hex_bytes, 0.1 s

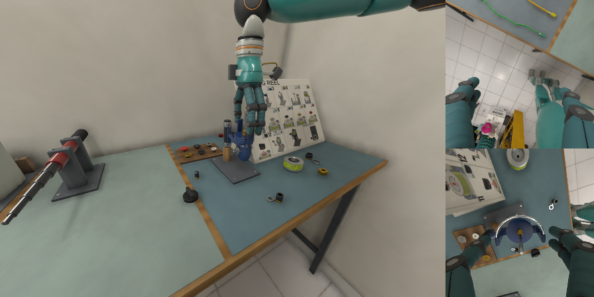R 58 108 381, 0 100 -3, 24 -3 -97, 96, tips 0 -57 146, 12 56 147, -12 56 146. L -369 -65 -211, 0 100 1, 62 0 78, 126, tips 0 75 145, 12 -74 147, -12 -74 147. Base. Head -46 26. Camera 272, 0 43 90, 100 0 0

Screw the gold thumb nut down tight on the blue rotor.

7FE8047668008008003CA800800800800800800800800800800800800800800800000800800800800800800800800800800800800800800
